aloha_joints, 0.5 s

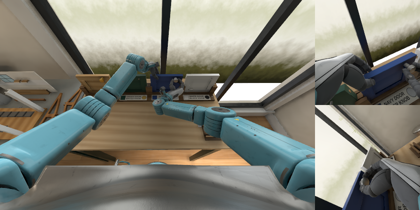R joints 53 1 -90 54 -27 -94 -149, 613 -117 163, 100 1 0, 1 -99 -15, 20, tips 15 29 124, 24 64 125, 7 64 125. L joints 55 0 -35 57 27 -57 38, 648 4 172, 0 -42 -91, -100 -1 0, 13, tips 16 -32 124, 25 -59 125, 7 -60 125. Torso joints 387. Base. Head 0 56. Camera 114 0 632, 56 0 -83, 0 -100 0
[0.959, -0.002, -0.610, 0.991, 0.463, -0.998, 0.671, 0.14, 0.016, -0.032, 0.124, 0.025, -0.059, 0.125, 0.007, -0.060, 0.125, 0.930, 0.018, -1.578, 0.938, -0.471, -1.637, -2.601, 0.20, 0.015, 0.029, 0.124, 0.024, 0.064, 0.125, 0.007, 0.064, 0.125, 0.387, 0.000, 0.000, 0.000, 0.000, 0.978]

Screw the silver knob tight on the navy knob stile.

[0.960, -0.004, -0.611, 0.983, 0.464, -0.995, 0.668, 0.00, 0.018, -0.059, 0.113, 0.022, -0.045, 0.120, 0.006, -0.046, 0.119, 0.841, 0.230, -1.227, 1.394, -0.222, -1.391, -2.242, 0.05, 0.016, 0.044, 0.120, 0.022, 0.057, 0.123, 0.006, 0.057, 0.123, 0.387, 0.000, 0.000, 0.000, 0.000, 0.978]
